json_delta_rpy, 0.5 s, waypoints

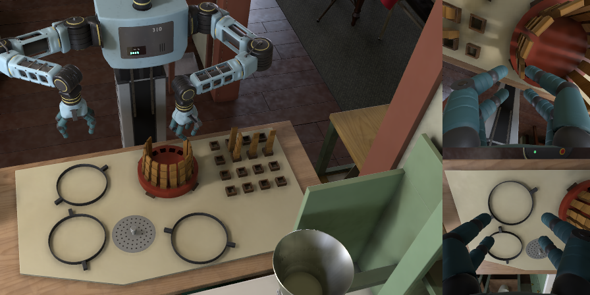R 393 -292 1139, 0 0 -100, 0 100 0, 65, tips 19 -40 131, 19 40 131, -19 40 131, -19 -40 131. L 405 76 1045, -2 6 -100, 36 -93 -6, 21, tips 19 19 131, 19 -19 131, -19 -19 131, -19 19 131. Base. Camera 1637 -260 2455, -61 24 -76, 28 96 7

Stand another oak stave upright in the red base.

{"right": {"position": {"x": -0.2, "y": 1.4, "z": 0.5}, "rotation": {"roll": -0.1, "pitch": -0.1, "yaw": 0.0}, "grip": 0.57, "thumb": {"thumb_x": 0.0, "thumb_y": -0.2, "thumb_z": -0.2}, "index": {"index_x": 0.0, "index_y": -0.1, "index_z": 0.1}, "middle": {"middle_x": 0.0, "middle_y": -0.1, "middle_z": 0.1}, "ring": {"ring_x": 0.0, "ring_y": 0.1, "ring_z": 0.1}}, "left": {"position": {"x": 49.2, "y": 189.2, "z": 6.5}, "rotation": {"roll": -3.3, "pitch": -1.1, "yaw": -19.3}, "thumb": {"thumb_x": 0.0, "thumb_y": -0.5, "thumb_z": -0.3}, "index": {"index_x": 0.0, "index_y": -0.4, "index_z": 0.0}, "middle": {"middle_x": 0.0, "middle_y": -0.4, "middle_z": 0.0}, "ring": {"ring_x": 0.0, "ring_y": 0.4, "ring_z": -0.1}}, "base": {"forward": -0.1, "left": 0.1, "turn_left": 0.0}}
